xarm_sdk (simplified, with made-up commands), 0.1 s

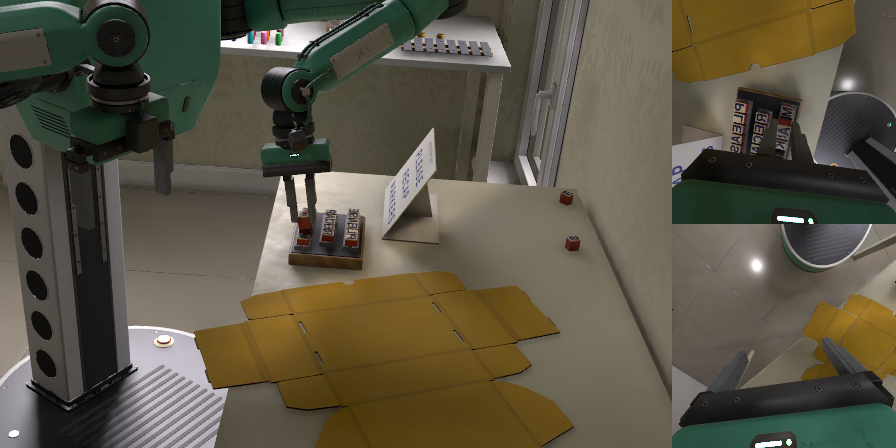R 459 -352 274, 0 0 -100, 0 100 0, 110. L 411 68 78, 23 -6 -97, -82 -54 -16, 19. Base. Camera 1194 -988 754, -50 73 -47, 81 58 6
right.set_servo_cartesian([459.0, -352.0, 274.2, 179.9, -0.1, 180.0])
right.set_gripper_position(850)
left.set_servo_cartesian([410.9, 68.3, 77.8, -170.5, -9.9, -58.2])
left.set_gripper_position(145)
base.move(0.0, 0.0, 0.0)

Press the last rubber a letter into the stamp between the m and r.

right.set_servo_cartesian([459.1, -351.7, 274.2, 179.9, -0.2, 180.0])
left.set_servo_cartesian([410.4, 68.9, 77.1, -169.8, -10.4, -58.3])
left.set_gripper_position(0)
